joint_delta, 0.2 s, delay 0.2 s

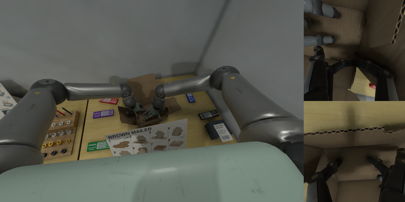R joints 75 20 -114 94 -56 -23 56, 476 -69 799, 15 5 -99, -25 97 1, 62, tips 0 -41 142, 23 100 131, 0 39 144, -23 97 134. L joints 74 23 -109 94 -62 -28 88, 501 95 816, 21 1 -98, -33 94 -6, 0, tips 0 11 129, 23 -84 143, 0 -5 131, -23 -78 145. Torso joints 824. Base. Head -6 57. Camera 120 -7 1538, 54 -5 -84, -10 -100 0

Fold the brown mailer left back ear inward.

R561530509601453506518512t500494503i500502498m500506502r500505495 L498498497498497497503500t500486491i500495497m500525478r500500500 B500500500
